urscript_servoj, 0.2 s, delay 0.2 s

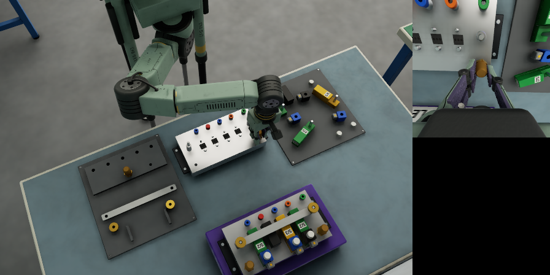R joints 45 111 -77 110 -65 94 67, 646 111 67, 0 0 -100, -3 100 0, 21. Torso joints 573. Base. Camera 1079 -246 1149, -41 17 -90, 41 91 -2
servoj([0.7862, 1.9450, -1.3472, 1.9264, -1.1421, 1.6367, 1.1666])
rq_move(210)
set_torso([0.573])
set_base([0.000, 0.000, 0.0000])

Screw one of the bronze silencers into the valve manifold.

servoj([0.7982, 1.9444, -1.3445, 1.9375, -1.1424, 1.6358, 2.1217])
rq_move(255)
set_base([0.000, 0.000, 0.0002])
